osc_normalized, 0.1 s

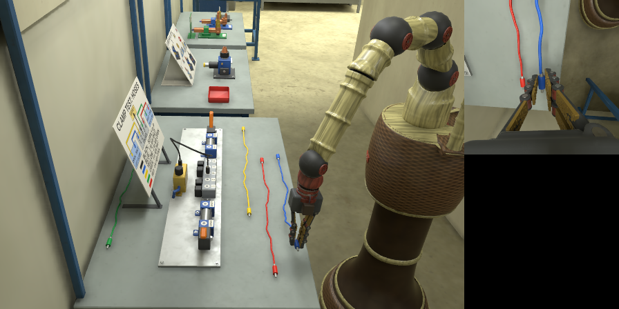R 463 509 941, 6 10 -99, -97 -24 -8, 14. Base. Camera 519 1502 1880, 13 -83 -54, -98 -18 3

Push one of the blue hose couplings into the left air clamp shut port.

[0.082, -0.033, 0.113, -0.011, -0.131, 0.095, 1.00, 0.000, 0.000, 0.000]
